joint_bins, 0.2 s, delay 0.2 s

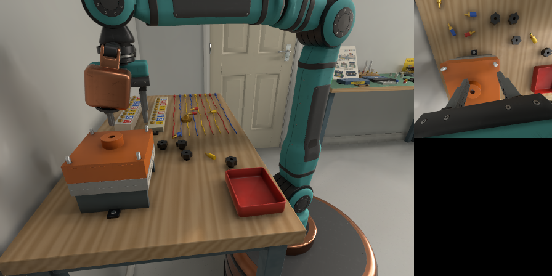R joints -33 -5 96 0 89 -81, 519 293 165, 0 -1 -100, -92 -40 0, 62. Camera 273 731 349, 14 -88 -45, -99 -15 -1

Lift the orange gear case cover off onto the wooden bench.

128 128 134 128 122 130 144
